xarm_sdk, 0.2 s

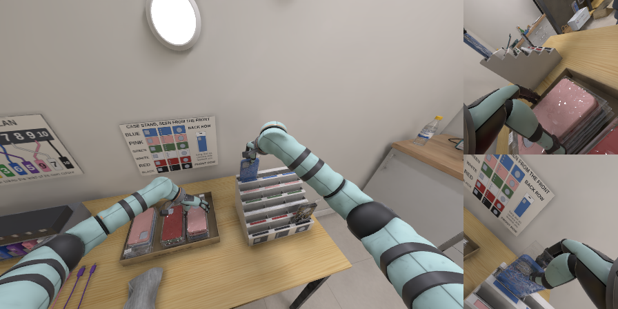R 605 -9 303, 10 7 -99, 94 32 12, 6, tips 13 29 105, 19 48 105, 6 48 106. L 502 212 74, 0 -3 -100, -33 95 -3, 81, tips 13 11 103, 18 -90 104, 3 -90 105. Base. Head 6 32. Camera 109 11 675, 82 9 -57, 11 -99 0
right.set_servo_cartesian([604.8, -8.9, 303.1, 173.2, -1.8, 108.8])
right.set_gripper_position(66)
right.move_thumb(12.6, 29.4, 104.5)
right.move_index(19.3, 48.3, 104.8)
right.move_middle(6.3, 48.3, 105.6)
left.set_servo_cartesian([502.1, 211.7, 73.6, -178.4, -0.4, -161.0])
left.set_gripper_position(850)
left.move_thumb(12.6, 10.8, 103.1)
left.move_index(17.7, -89.5, 103.8)
left.move_middle(3.4, -89.7, 105.4)
base.move(0.0, 0.0, 0.0)
head.move(6.1, 31.9)

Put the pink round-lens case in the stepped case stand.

right.set_servo_cartesian([604.7, -9.1, 302.9, 173.2, -1.9, 108.8])
right.set_gripper_position(0)
right.move_thumb(12.6, 29.4, 105.5)
right.move_index(19.3, 47.3, 104.8)
right.move_middle(6.3, 47.3, 105.6)
left.set_servo_cartesian([502.1, 211.8, 73.6, -178.4, -0.4, -161.0])
left.set_gripper_position(729)
left.move_thumb(12.6, -0.2, 105.1)
left.move_index(17.7, -80.5, 105.8)
left.move_middle(3.4, -78.7, 105.4)
head.move(6.1, 32.1)
